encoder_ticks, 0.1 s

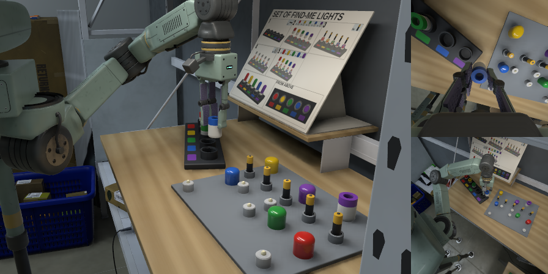R joints -57 111 60 107 59 110 89, 617 -14 130, 0 -1 -100, 50 -87 0, 30. Torso joints 569. Base. Camera 426 -828 376, 19 92 -33, 98 -20 -1
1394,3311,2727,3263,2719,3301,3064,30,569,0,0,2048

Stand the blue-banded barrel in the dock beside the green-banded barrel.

1312,3318,2729,3248,2719,3306,3158,22,569,0,0,2048
